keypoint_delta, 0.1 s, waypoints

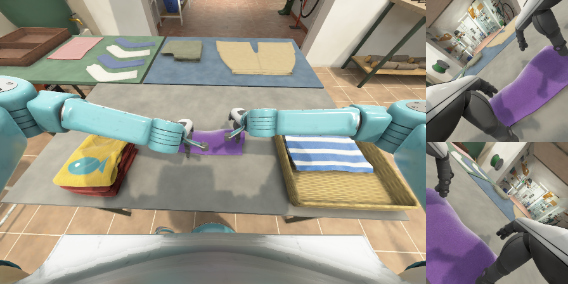R 87 451 368, -3 99 13, -17 -14 98, 95, tips 15 -8 124, 21 102 125, 4 101 125. L -90 448 304, 0 100 5, 1 5 -100, 96, tips 15 9 124, 21 -102 125, 4 -102 125. Base. Head 0 56. Camera 1330, 0 83 56, 100 0 0

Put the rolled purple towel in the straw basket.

R500503500500500505501501496t500500500i500500500m500500500 L496503530499500503499501494t500500500i500499500m500500500 B500500500 E504495
